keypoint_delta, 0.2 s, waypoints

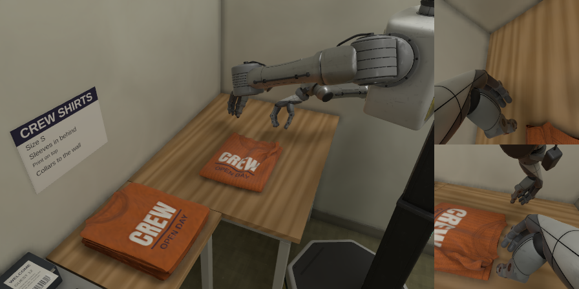R 282 746 1246, -15 89 -42, -83 11 54, 32, tips 15 27 134, 25 75 136, 6 75 135, -12 76 131. L 92 746 1350, -21 92 -32, 29 -26 -92, 33, tips 15 -26 134, 25 -75 135, 7 -75 136, -11 -76 131. Base. Camera 854, 0 56 83, 100 0 0

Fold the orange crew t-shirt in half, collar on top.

R499499498506501500498501505t500499500i500501500m500501500r500501500 L500500498501500499499501507t500501500i500499500m500499500r500498500
